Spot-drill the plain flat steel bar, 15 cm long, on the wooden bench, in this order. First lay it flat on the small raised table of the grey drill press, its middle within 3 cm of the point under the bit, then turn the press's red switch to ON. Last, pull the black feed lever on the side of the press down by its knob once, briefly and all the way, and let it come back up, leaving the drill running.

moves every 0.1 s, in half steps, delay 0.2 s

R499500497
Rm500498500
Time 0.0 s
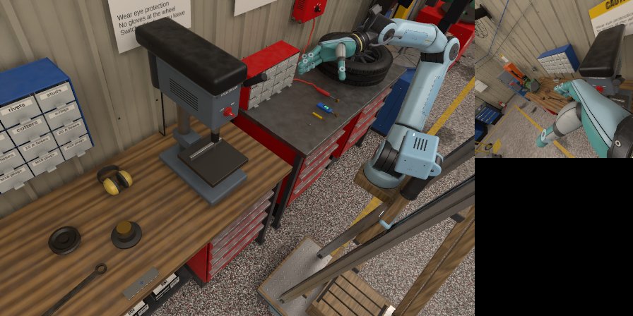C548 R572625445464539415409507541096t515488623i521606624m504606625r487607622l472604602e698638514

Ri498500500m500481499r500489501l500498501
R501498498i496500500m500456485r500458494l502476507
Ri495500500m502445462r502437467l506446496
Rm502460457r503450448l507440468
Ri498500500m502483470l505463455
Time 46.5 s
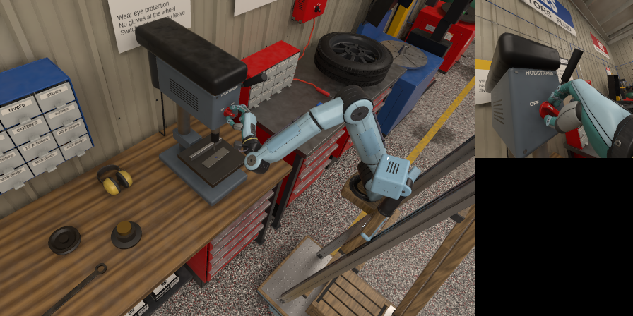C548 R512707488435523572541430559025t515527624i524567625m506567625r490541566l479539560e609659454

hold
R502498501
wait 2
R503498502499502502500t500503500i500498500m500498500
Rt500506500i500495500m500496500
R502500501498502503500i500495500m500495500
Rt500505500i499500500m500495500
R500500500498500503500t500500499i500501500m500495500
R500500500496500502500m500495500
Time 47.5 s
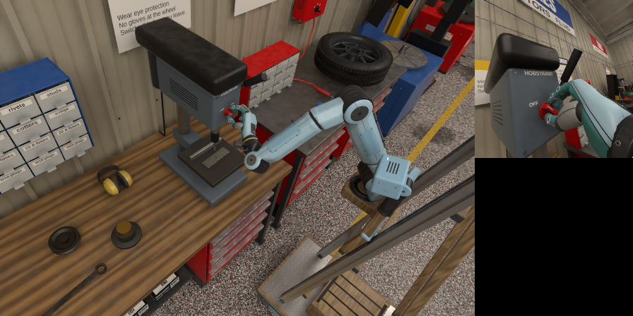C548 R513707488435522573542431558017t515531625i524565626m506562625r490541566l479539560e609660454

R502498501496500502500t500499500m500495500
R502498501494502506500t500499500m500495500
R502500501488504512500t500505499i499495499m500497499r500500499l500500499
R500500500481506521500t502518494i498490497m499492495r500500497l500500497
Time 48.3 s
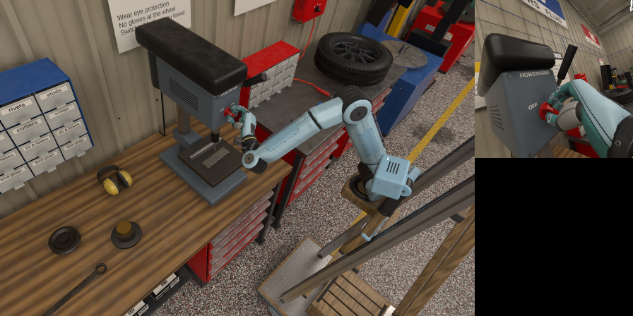C548 R513707488435522573551442563012t514534623i524564625m506557625r490540564l479539558e608660454

R502498501429524577500t506529487r500500497l500500498
R502496501427524580500i499489496m498481490r500500497l500500498
R502496501426526582500
R503496502427526580500t506528487i498491496m496480489r500501497l500501498
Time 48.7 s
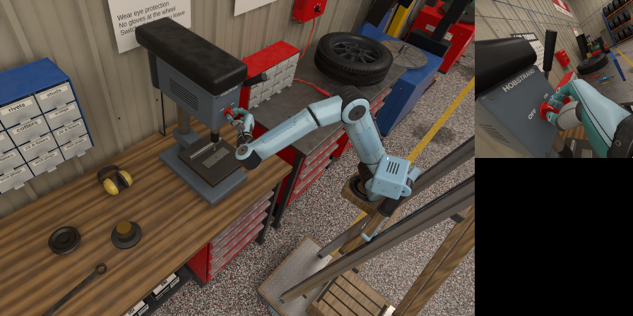C548 R512707488435522573573492568006t514536623i523556623m510558625r490540560l479540555e608660456

R503498502432524576500
R503498502439522568500i498489495m500481489l500501498
R503496502448518557500
R503496502456516546500t505527488i499487495r499501499l500501499
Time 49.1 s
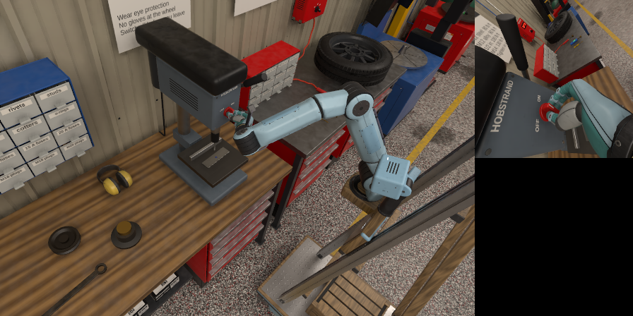C548 R512707488435522573572548550006t514536623i522557624m505557626r490541557l478541552e613657459

R502496504469510533500
R502496504481508521500
R502496504488504512500
hold
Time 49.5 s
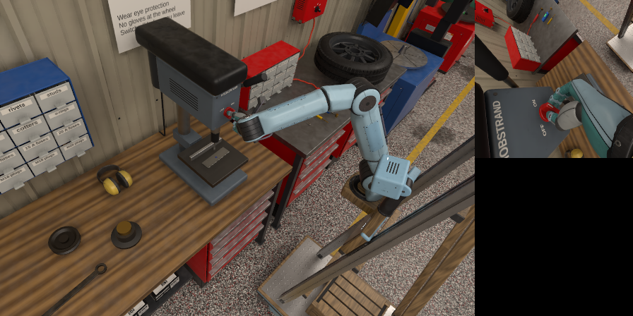C548 R512707488435522572561572533006t515536623i523557624m508557626r490542556l478542551e616655461

hold
Rt506527488m496479488r500501499
hold
hold
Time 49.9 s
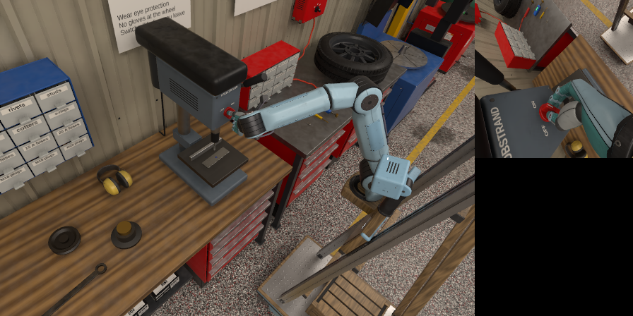C548 R512707488435523572558576528006t514537623i524557624m509558626r490542556l478542551e618655462

Rt506524490i498489495m497481489
R503496502503500499500t503511496i499495498m499491496
R505496503504500498500t500499500i500501500m499500500
R505496503505500496500m499500500
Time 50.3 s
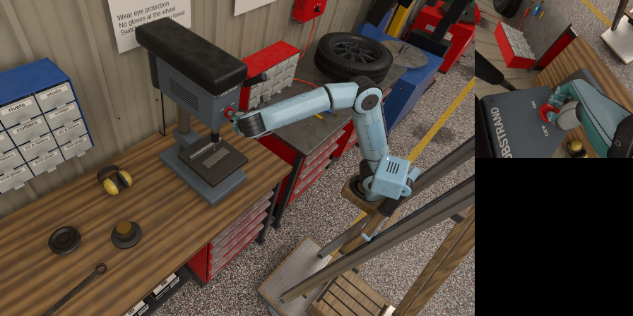C548 R512707488435523572558576528006t514536623i524557624m509558626r490543556l478542551e618655462

R506496501504500493500m500501500
R508496495505498491500t501500500i500501500
R515492490501498491500t501499500i500502500m500502500
R523488481498496492500t501495500i500506500m500506499r500499502l500499501
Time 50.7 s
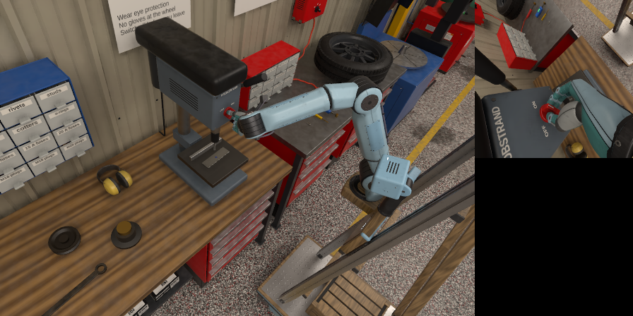C548 R513707488435523572560574530010t513534623i524558624m508560627r490543556l478542551e617655461

R533472475492496490500t501490501i500510501m499510499
R542456472487496487500t501488501i500513501m499512499r500500505l501498505
R552430475483494481500t501489501i500512501m499510500r500499504l501499503
R558410476484494476500t500494500i500507500r500499507l501499505
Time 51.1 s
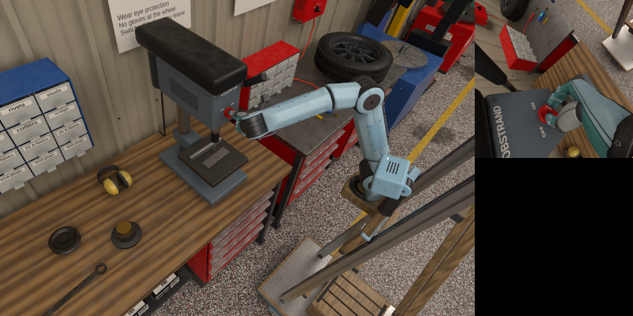C548 R516705485435527571563571530025t514527624i524566625m507567626r490542557l478541552e621653461

R561390483484492472500t500497500i500502500l501499504
R563378488483490469500r500499503l501499504
R566374502484488468500r500500502l500500502
R567380516484488468500l500500501
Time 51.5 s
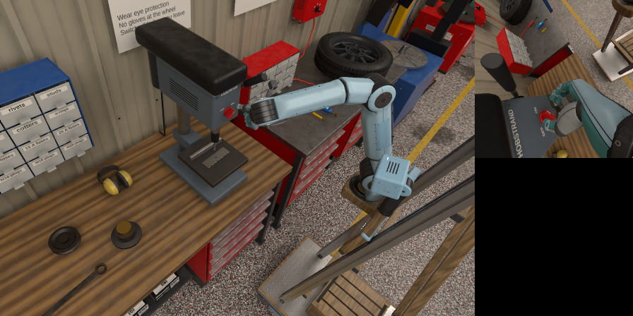C548 R525691482437542565571565527042t515519624i524575625m507575626r490541565l479539558e629649460

R568392538485488466500r500500501
R567404556484488465500
R559422565485488466500
R547442570488490470500
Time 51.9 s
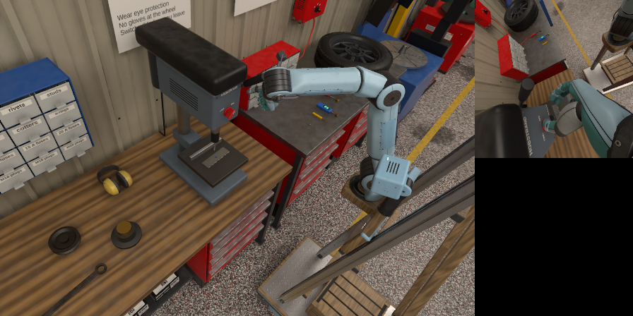C548 R534675483441556558579555526042t515518624i524575625m507575626r490540566l479539559e633648461

R530470564491492476500
R510492557492494482500
R493514547494496487500
R479528539
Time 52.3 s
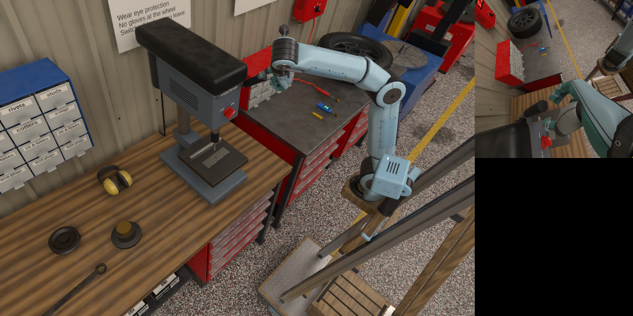C548 R543666495449571549586542528042t515518624i524575625m507575626r490540566l479539559e634648464

R474534531499498495500
R476532525
R482524519499498497500
R487516513
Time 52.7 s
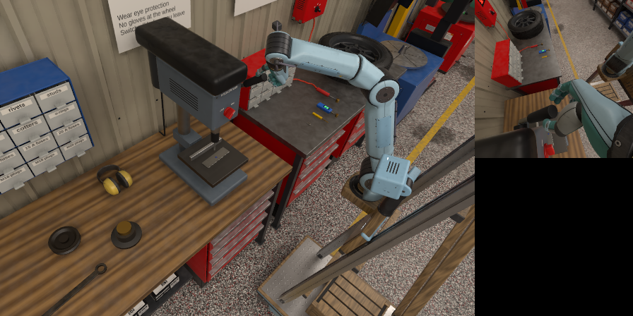C548 R540670501452575546588538528042t515518624i524575625m507575626r490540566l479539559e630650467

hold
hold
hold
hold
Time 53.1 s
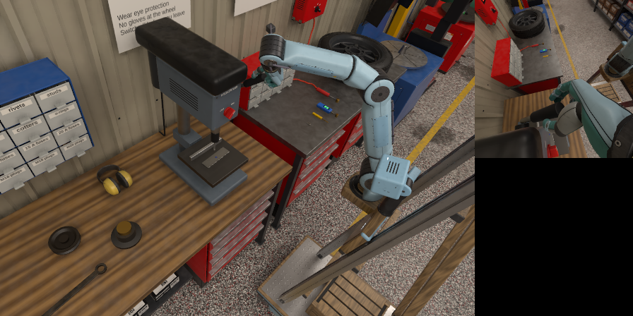C548 R537673503453575546588538529042t515518624i524575625m507575626r490540566l479539559e628650468

R500500500i500499500m500499500
R499502502t500504500i500496500m500495500
Rt500507500i500492500m500492500
R499502502t500510500i500495500m500494500
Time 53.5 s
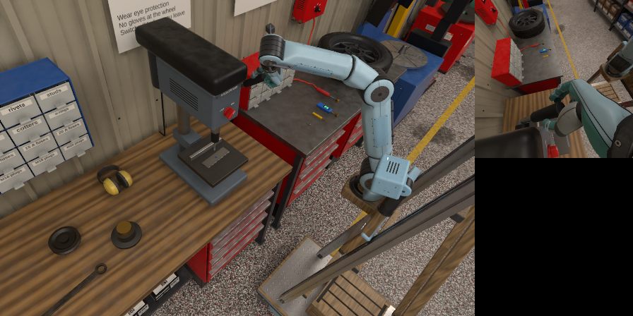C548 R537673503453575546588538529041t515518624i524574625m507575626r490540566l479539559e628651468

Rt500504500i500495500m500494500
R499502502t500499500i500499500m500499500
Rt501507498i500496499m499496498r500500499l500500499
R502502501t502520494i499491497m499491496r500500497l501500497
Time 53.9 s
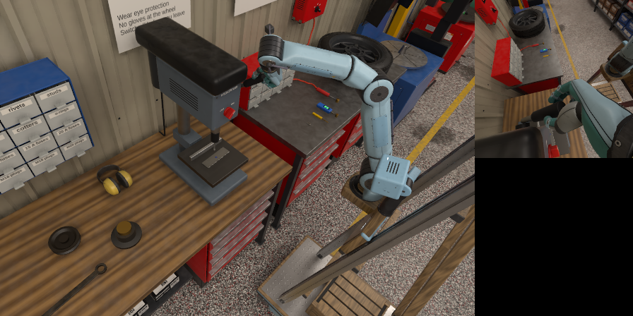C548 R537673504453575546588538529028t515525624i524568625m507567626r490540566l479539559e628651468

R508508495502500501500t503531488i498486495m499485493
R516520489504500505500t503530489i498488496r500500497l501501497
R527542479510500511500t503530489i498488497m500484494r500500497l501500497
R534566469514500515500l500500498
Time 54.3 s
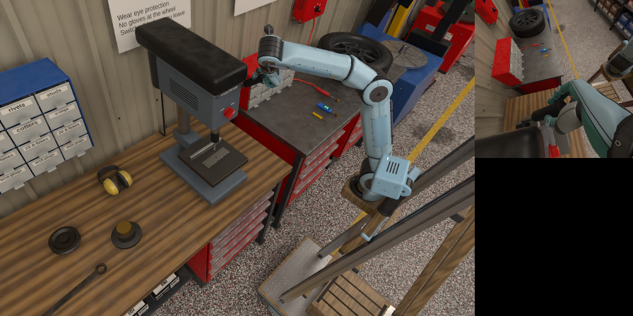C548 R536674504452575546588538529021t516527623i523562624m506565624r490540563l479539557e629650468

R540592463519500518500t502529489r500500497l500500498
R540612463522500522500t501526491i499491496m499487494l500500498
R533626471523500523500t500521493i499492497m499488495r500501497l500501498
R527634479522500525500t500517495i499494498m499490495l500501498
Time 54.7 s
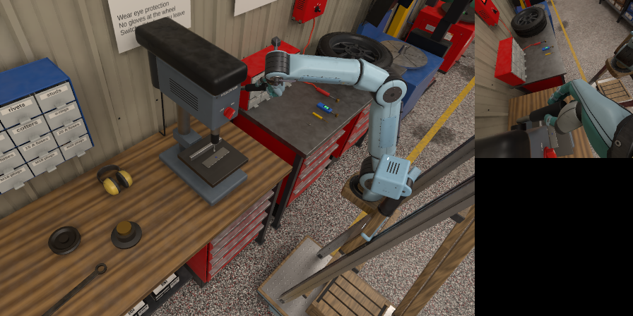C548 R540682500447568551585542532021t516528623i523562625m507566626r490540560l479539554e638647464

R516630489522502522500t499515496i499495499m500489495r500501498
R509622496518502520500m500487494r500501498l500501499
R502602501516500516500t500518495i499493498m500485493
R500582504512500512500t500520494m500484493r499501499l500501499
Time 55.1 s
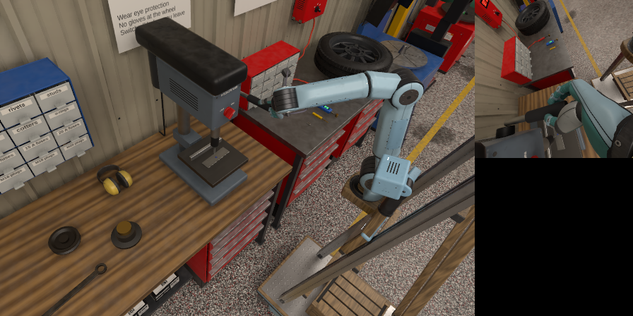C548 R545702496438550560578550539022t516528623i524562624m506568626r490541557l478540552e646644460

R498556503508500507500t500522494m499483493r499502499
R498536503t500522493m499483492
R499522502
R498520503t501523493i498494498m499486494
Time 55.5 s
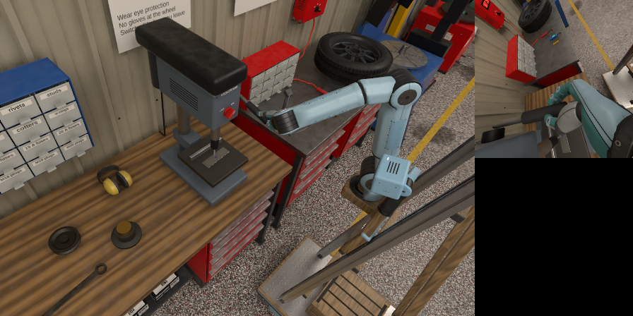C548 R545713496434541563573552543022t516527623i524561624m507567626r490543556l478542551e644645460

hold
Rt500525492i498493497
hold
hold
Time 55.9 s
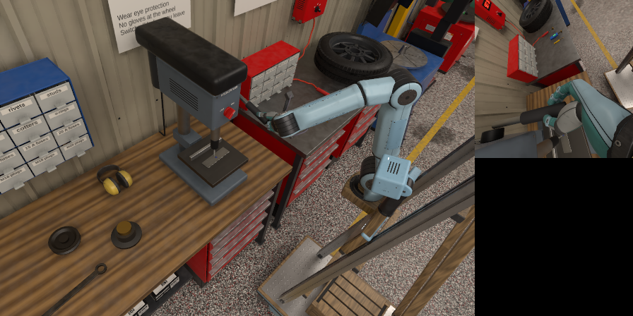C548 R545714496433540563573553544023t518526624i523560624m507567626r489543556l478542551e644645460

Rt500526492m499486494
R498514503t500528491
R499504502496502495500
R500486500491502492500
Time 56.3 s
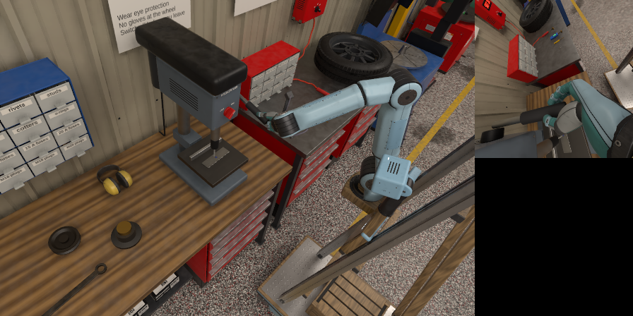C548 R545714496433540563573553544023t518526624i523560624m507567626r489543556l478542551e644645460

R500458500487502487500
R500426500482502483500t501525491m499485493
R498398503480502479500t502523493
R492384509478502475500
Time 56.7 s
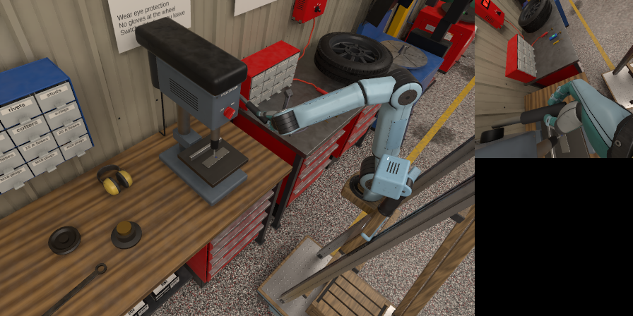C548 R545712496435543562574552542022t516528623i523561624m507568626r489543556l478542551e645645460

R483378518476502474500
R473380526474500473500t502522493i499494498m499487495
R466388533476500474500t502521494m499488496
R464400534478500478500t502519494i499495499
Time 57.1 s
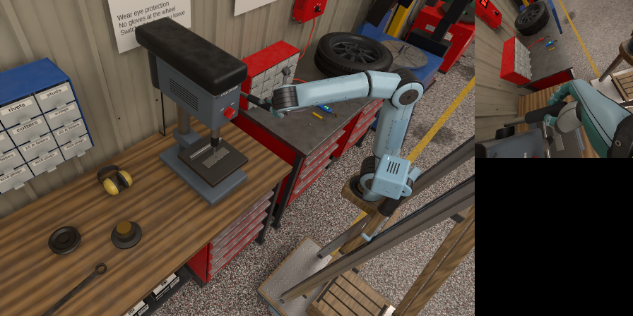C548 R544695496441558557581547536021t516527624i523560623m507566625r489543556l478542551e645645461

R467420532482500483500t502518495m499489496
R472440528485500486500t501516495i500496499
R480460518t500515496m500490497
R487476511494500494500t500513496i500497499
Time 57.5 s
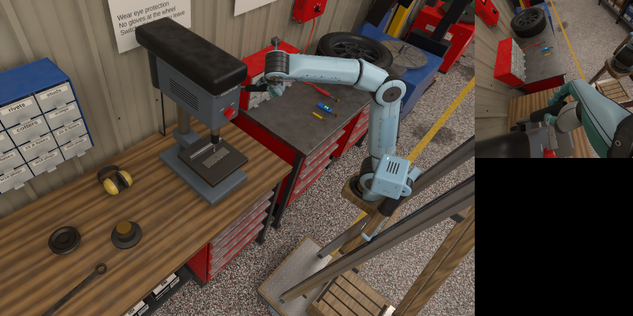C548 R539678502450572548587540530019t517529624i523560624m506566625r489543556l478542551e632649467

Rt499512496i499498499m500491497
R498494499t499511497
hold
Rt499513496i500497499m500490496
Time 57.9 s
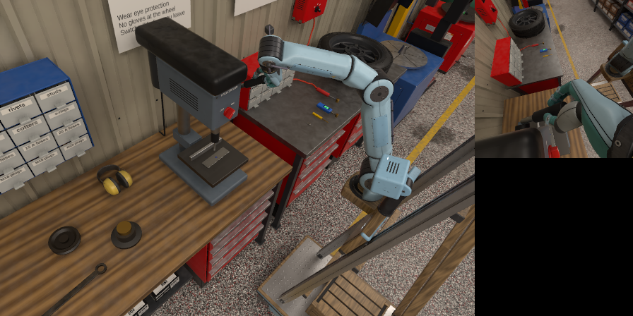C548 R537674504453576545588538529018t518530624i523559624m506566625r489543556l478542551e628651469

hold
Rt498516495i500495499m499488496
hold
Rt499510497i499497499m500493498
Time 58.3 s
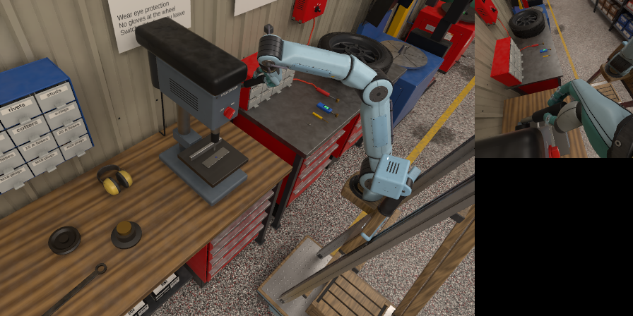C548 R537674504453576545588537529018t519530623i523560623m507566625r489543556l478542551e627651469

R499496497t500501500i500501500m501499500
R499494497t500498500m501500500
R499492497t499498500i500502500m500500499
R503492495t499498500m500500499
